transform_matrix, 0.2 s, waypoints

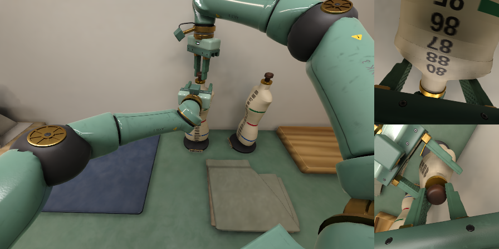R 593 -281 377, 0 1 -100, 97 25 0, 28. L 599 -285 329, 79 -62 3, 62 79 0, 74. Base. Camera 140 -32 583, 69 -29 -66, -39 -92 0
right matrix: -0.253 0.968 -0.002 0.593 0.967 0.253 0.015 -0.281 0.014 0.002 -1.000 0.377; gripper: 0.028
left matrix: 0.020 0.618 0.786 0.599 -0.015 0.787 -0.617 -0.285 -1.000 0.000 0.025 0.329; gripper: 0.074
base: 0.000 0.000 0.000

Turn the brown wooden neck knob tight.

right matrix: -0.433 0.902 0.004 0.595 0.902 0.433 0.011 -0.283 0.009 0.008 -1.000 0.376; gripper: 0.039
left matrix: 0.002 0.621 0.784 0.599 0.007 0.784 -0.621 -0.286 -1.000 0.007 -0.003 0.315; gripper: 0.072
